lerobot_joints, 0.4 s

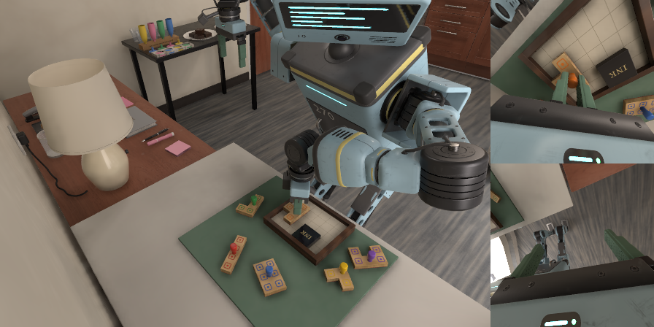R joints 31 131 36 122 142 -92 46, 325 -285 337, 0 0 -100, 0 -100 0, 110. L joints 138 42 -112 127 -87 73 40, 402 159 57, 1 -1 -100, 67 74 -1, 16. Torso joints 350. Base. Camera 833 611 714, -40 -67 -63, -84 54 -5
{"right_j1.pos": 30.9, "right_j2.pos": 130.8, "right_j3.pos": 35.5, "right_j4.pos": 121.6, "right_j5.pos": 141.8, "right_j6.pos": -91.7, "right_j7.pos": 46.1, "right_grip.pos": 100, "left_j1.pos": 137.6, "left_j2.pos": 41.6, "left_j3.pos": -111.7, "left_j4.pos": 127.2, "left_j5.pos": -86.6, "left_j6.pos": 73.4, "left_j7.pos": 40.3, "left_grip.pos": 15, "t1.pos": 350.2, "forward.pos": 0.0, "left.pos": 0.0, "turn_left.pos": 0.0}

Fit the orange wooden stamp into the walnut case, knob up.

{"right_j1.pos": 30.9, "right_j2.pos": 130.8, "right_j3.pos": 35.5, "right_j4.pos": 121.6, "right_j5.pos": 141.8, "right_j6.pos": -91.7, "right_j7.pos": 46.1, "right_grip.pos": 100, "left_j1.pos": 137.5, "left_j2.pos": 41.6, "left_j3.pos": -111.8, "left_j4.pos": 127.2, "left_j5.pos": -86.8, "left_j6.pos": 73.4, "left_j7.pos": 40.4, "left_grip.pos": 26, "t1.pos": 350.2, "forward.pos": 0.0, "left.pos": 0.1, "turn_left.pos": 0.0}
